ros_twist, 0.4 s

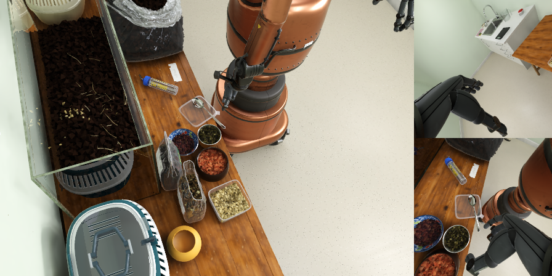R 323 -352 192, 37 -45 -81, -75 37 -55, 42, tips 13 2 99, 12 77 99, 5 36 62, -8 34 55. L 462 -13 631, 0 0 -100, -100 0 0, 81, tips 13 10 103, 18 -89 104, 3 -89 105, -11 -90 102. Camera 929 -712 1180, -44 23 -87, 35 93 7

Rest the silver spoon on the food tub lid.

finished: true
